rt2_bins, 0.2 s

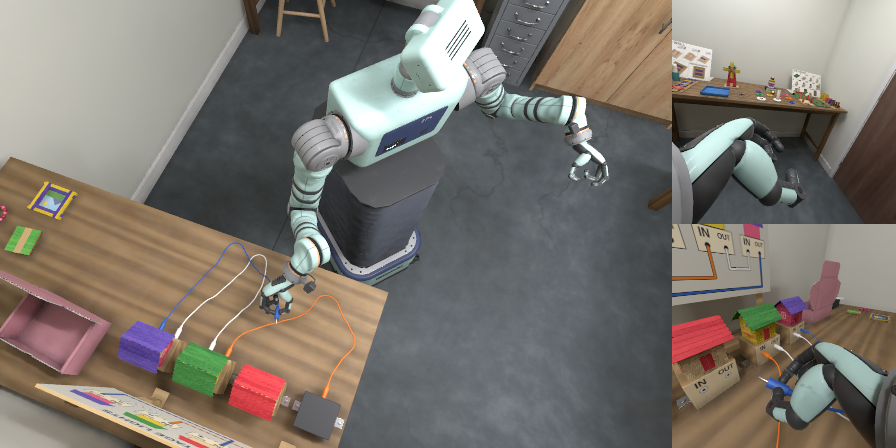R 331 -504 116, 60 -32 -73, -48 -88 -2, 3, tips 15 26 91, 16 44 92, 5 38 52. L 421 379 200, 60 -60 -53, -71 -71 1, 17, tips 14 -19 90, 14 -60 92, 5 -37 63. Base. Camera 583 -464 1210, -34 18 -92, 46 89 0

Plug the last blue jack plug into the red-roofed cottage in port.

0 128 128 128 128 128 128 255 128 128 128 128 128 128 128 128 128 128 128 128 128 128 128 200 128 128 128 128 128 128 128 128 128 144 139 126
